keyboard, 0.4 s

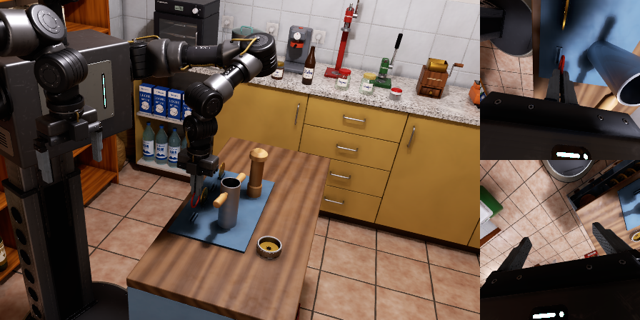R -310 484 771, 0 100 0, 59 0 81, 110. L -64 707 1042, -1 100 -4, 94 0 -35, 4. Camera 825, 5 49 87, 100 -9 0

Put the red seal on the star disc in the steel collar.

L> d37 r88 s16 k13 e25 j4 x4
